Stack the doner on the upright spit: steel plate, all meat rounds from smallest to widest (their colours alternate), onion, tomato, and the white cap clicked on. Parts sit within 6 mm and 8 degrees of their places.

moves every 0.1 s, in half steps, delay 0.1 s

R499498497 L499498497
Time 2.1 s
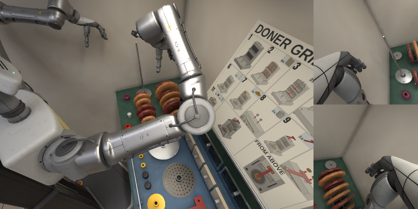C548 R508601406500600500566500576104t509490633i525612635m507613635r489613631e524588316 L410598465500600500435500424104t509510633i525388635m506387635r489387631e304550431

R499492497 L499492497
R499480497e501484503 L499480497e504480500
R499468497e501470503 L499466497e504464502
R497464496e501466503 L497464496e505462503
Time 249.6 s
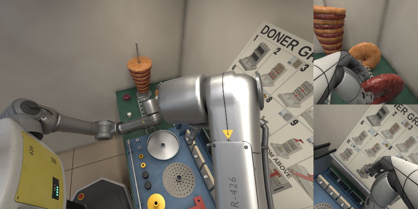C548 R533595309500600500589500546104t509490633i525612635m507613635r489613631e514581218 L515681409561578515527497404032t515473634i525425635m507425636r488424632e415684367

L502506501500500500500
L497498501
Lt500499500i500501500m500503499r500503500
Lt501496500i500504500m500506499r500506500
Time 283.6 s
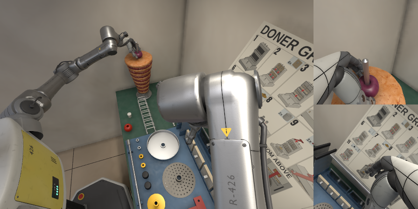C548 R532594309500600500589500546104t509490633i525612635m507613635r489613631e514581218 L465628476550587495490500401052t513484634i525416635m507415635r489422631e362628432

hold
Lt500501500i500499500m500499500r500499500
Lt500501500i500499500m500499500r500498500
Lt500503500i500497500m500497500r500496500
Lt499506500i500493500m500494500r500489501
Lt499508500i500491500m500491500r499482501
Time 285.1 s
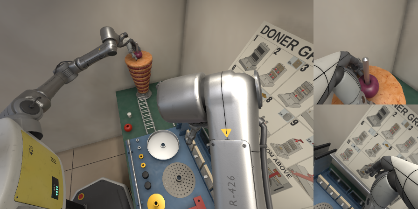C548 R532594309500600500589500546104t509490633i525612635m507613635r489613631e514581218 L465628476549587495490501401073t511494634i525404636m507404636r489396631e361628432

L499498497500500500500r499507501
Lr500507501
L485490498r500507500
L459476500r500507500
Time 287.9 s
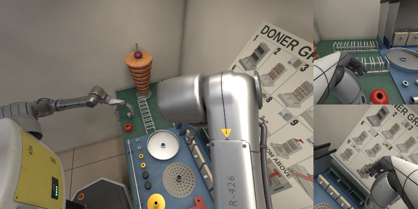C548 R532594309500600500589500546104t509490633i525612635m507613635r489613631e514581219 L440698400526582449410500456077t511496634i525402636m507402636r488402631e318667398

L496502495500502500500
hold
hold
L508518482
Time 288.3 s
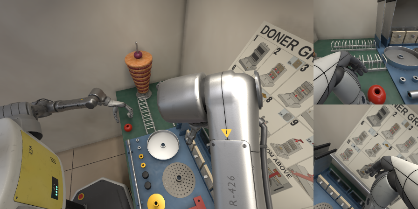C548 R532595309500600500589500546104t509490633i525612635m507613635r489613631e514581219 L439700399525582449410501457077t511496634i525402636m507402636r488402631e316667397

L516540468499500502500
L517550466
L512550470
L506546481500498500500
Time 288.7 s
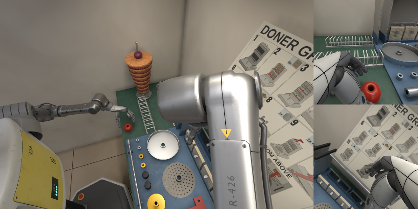C548 R532595309500600500589500546104t509490633i525612635m507613635r489613631e514581219 L442708393524582448410500457077t511496634i525402636m507402636r488402631e319672393

L502538492
L499520497
L498506499
hold
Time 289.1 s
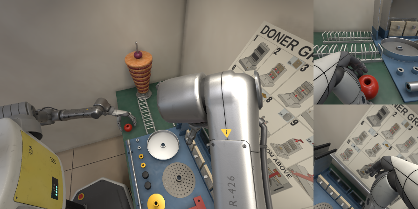C548 R532594309500600500589500546104t509490633i525612635m507613635r489613631e514581219 L443715392525582448410500456077t511496634i525402636m507402636r488402631e320676389

L498498499t500498500m500502500r500502500
Lt501495500i500504500m500505500r500505500
Lt501491500i500507500m500508500r500509500
Lt502489500i500510500m500510500r500510500
Lt502489501i500511500m500511500r500511500
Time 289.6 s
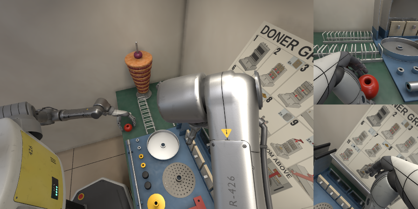C548 R532595309500600500589500546104t509490633i525612635m507613635r489613631e514581219 L443715392525582448410500456065t512490634i525407636m507408636r488408631e320676389

Lt502489501i500511500m500512500r500511500
Lt502491500i500511500m500512500r500511500
Lt500500499i500500499m500501499r500504500
Lt500495498i500501499m499500498
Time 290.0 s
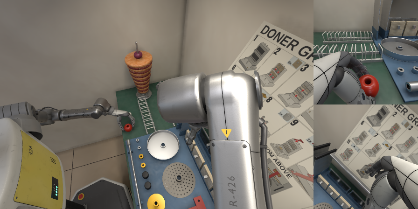C548 R532595309500600500589500546104t509490633i525612635m507613635r489613631e514581219 L443715392525582448410500456050t513484635i525418636m507418637r488422631e320676389

Lt501491498i500501499m499500498
Lt500491499
Lt500492500i500505500m500505500r500501500
Lt500492500
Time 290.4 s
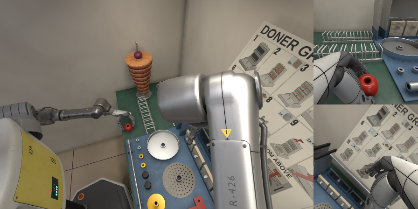C548 R532595309500600500589500546104t509490633i525612635m507613635r489613631e514581219 L443715392525582448410500456050t513482634i525416635m506415635r488421631e320676389

Lt500492499r500502500
Lt500491499
L498494499
L498468499t500492499i499505499
L500438500t500492499
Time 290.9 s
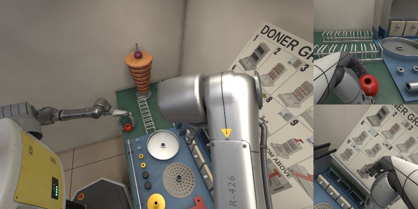C548 R532595309500600500589500546104t509490633i525612635m507613635r489613631e514581219 L443715392525582448410500456049t513482634i525417636m506416636r488423631e320676389

L509416509499498502500t500492499e517484532
L521406521498494504500t500491499
L532404534499488506500t500491499i500504500
L537408545499484506500t500491499
